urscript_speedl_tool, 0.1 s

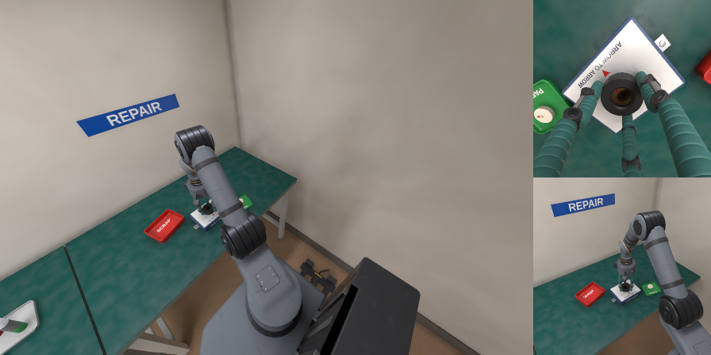R -301 745 559, 0 100 0, -67 0 -75, 56. Camera 810, 0 69 73, 100 0 0

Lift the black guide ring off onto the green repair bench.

speedl(in_tool([0.000, 0.000, 0.000, 0.03, 0.07, -2.20]), a=5)
rq_move(159)
